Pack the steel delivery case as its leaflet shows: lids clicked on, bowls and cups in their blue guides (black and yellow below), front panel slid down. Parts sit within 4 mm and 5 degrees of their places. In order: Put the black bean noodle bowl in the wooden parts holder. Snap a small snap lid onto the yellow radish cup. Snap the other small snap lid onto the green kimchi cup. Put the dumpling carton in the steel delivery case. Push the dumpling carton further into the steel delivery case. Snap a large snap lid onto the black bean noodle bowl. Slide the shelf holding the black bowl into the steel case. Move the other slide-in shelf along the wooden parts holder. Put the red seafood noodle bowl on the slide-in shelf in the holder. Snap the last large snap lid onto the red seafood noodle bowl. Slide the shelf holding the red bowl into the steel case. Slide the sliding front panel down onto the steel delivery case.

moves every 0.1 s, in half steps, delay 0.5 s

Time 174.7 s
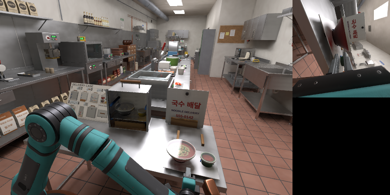C521 R553642383528508596503400508014

R515498556
R513498548
R510498537
R506496529
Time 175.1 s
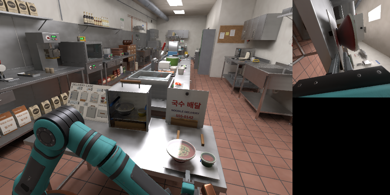C521 R554649387527501596500400501014

R503496518
hold
hold
R499498498500500500486
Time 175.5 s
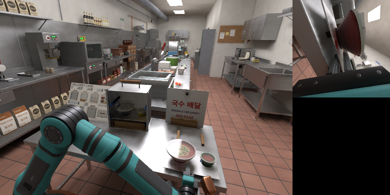C521 R557649397527500596500400500014

hold
R498496499
hold
hold
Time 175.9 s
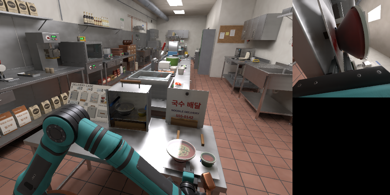C521 R558649401527500596500400500014

hold
hold
hold
hold
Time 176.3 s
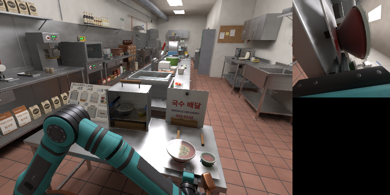C521 R558650401527501596500400501003

R498490499
hold
hold
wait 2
R498486499
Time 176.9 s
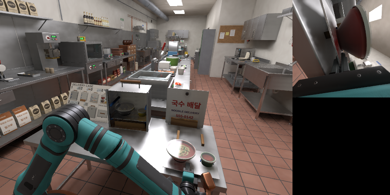C521 R558650401527501596500400501003

R496478499
R490468501
R480462503
R463456508506500498500
R446454513
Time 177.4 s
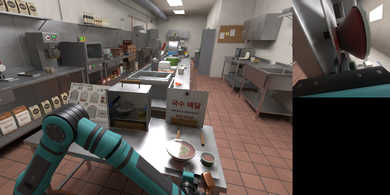C521 R558649401527502596501400502003

R427452520508498498500
R412452527
R403452532
R396450535
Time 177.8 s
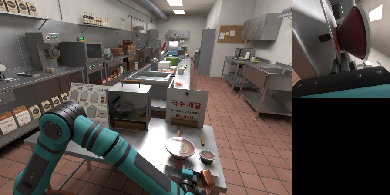C521 R556645401527502596500400502003

R392452538504498499500
R391452543504496499500
R395454546
R397454549504496501500
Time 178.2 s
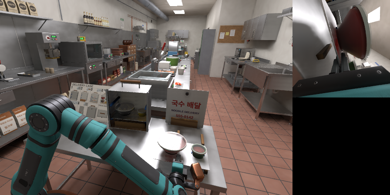C521 R544638405527500596500400500003

R399454554
R399454558504496499500
R400454560506496499500
R402456562506496499500
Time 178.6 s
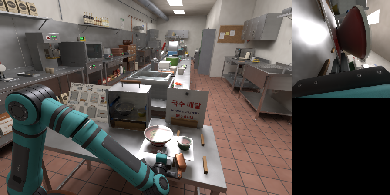C521 R526631412526500597499400500003

R405456563506496500500
R402456563504496499500
R402456562504496499500
R401456559504496499500
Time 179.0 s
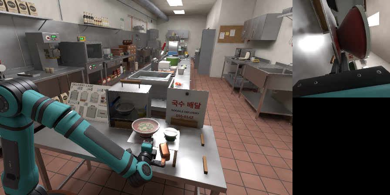C521 R507624423524500597500400500003

R399458558
R400458555506496499500
R401458552506496499500
R408462547
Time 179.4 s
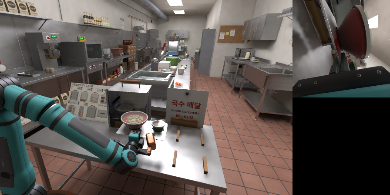C521 R492618433522500597500400500003

R420466538504496499500
R437472529
R455478519
R470484512
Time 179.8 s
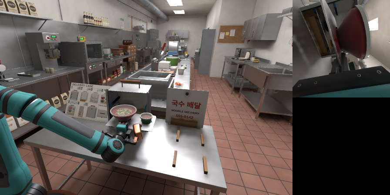C521 R474611444521499598500400499003

hold
R490490502
hold
hold
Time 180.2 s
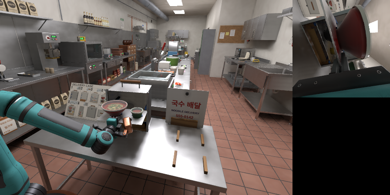C521 R462607450519500598499400500003

R498492498506500501500
hold
hold
hold
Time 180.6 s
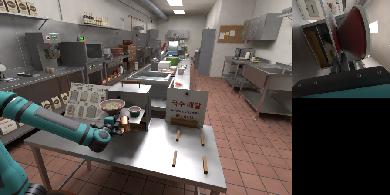C521 R460607451519500598499400500003

hold
hold
R500496498
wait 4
R497494505502500500500
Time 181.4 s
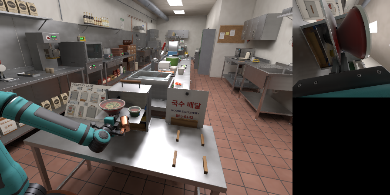C521 R460606451519499598500400499003

R499494514
R502494530502498500500
R506494544502498500500
R509494555
R509494559
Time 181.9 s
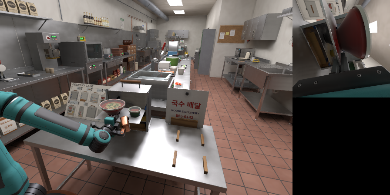C521 R460607451519499598500400499003

R508494562
R510494563
R512492571
R513494581
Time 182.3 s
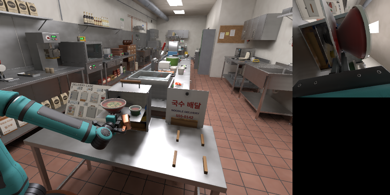C521 R461607457518501598500400501003

R515494589
R516494593
R516494595
R515492591
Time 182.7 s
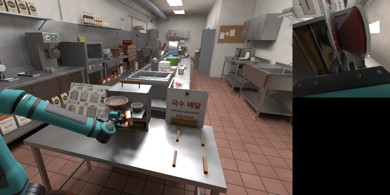C521 R463607468518501598500400501003

R512492581
R509492570
R507492556
R507494548
